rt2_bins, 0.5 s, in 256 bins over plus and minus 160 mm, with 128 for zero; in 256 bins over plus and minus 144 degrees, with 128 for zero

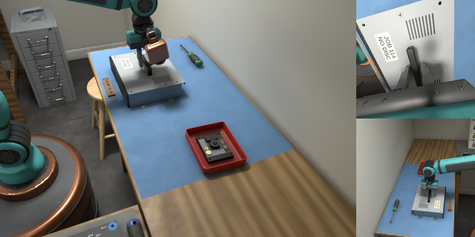R 585 -127 82, 0 0 -100, 99 -16 0, 26. Camera 195 -957 633, 40 62 -67, 85 -52 3

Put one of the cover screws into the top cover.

0 128 128 144 128 128 128 196
